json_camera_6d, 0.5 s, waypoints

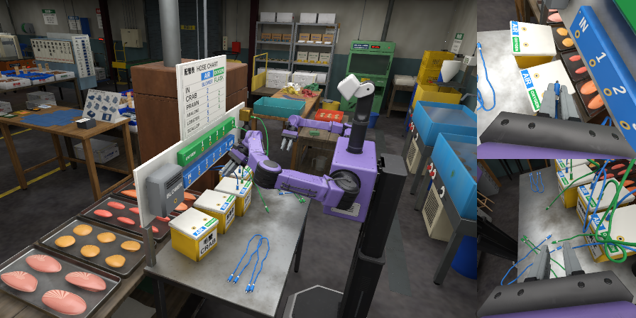R 287 -62 1789, -37 86 -35, -89 -22 40, 28. L -59 66 1382, -63 77 5, -57 -51 64, 12. Base. Camera 929, 3 -90 -43
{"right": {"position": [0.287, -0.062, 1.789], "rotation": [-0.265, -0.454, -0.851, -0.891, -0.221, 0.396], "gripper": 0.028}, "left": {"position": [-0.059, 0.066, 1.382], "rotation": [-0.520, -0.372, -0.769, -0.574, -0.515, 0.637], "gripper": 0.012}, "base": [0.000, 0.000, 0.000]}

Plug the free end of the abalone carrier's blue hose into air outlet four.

{"right": {"position": [0.288, -0.063, 1.790], "rotation": [-0.265, -0.455, -0.850, -0.891, -0.221, 0.396], "gripper": 0.028}, "left": {"position": [-0.049, -0.002, 1.527], "rotation": [-0.669, -0.631, -0.392, 0.144, -0.628, 0.764], "gripper": 0.000}, "base": [0.000, 0.000, 0.000]}
